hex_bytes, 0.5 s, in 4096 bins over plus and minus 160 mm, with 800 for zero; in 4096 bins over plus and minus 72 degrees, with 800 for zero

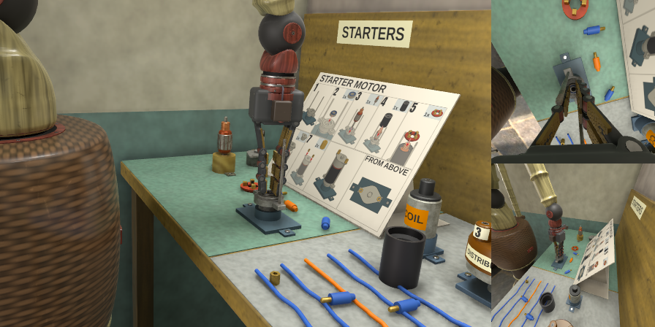R 62 269 831, -1 100 -1, 98 1 21, 13. Camera 347, 2 27 96, 100 -6 0

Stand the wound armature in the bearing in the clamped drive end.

7FE7F4738800800800E78
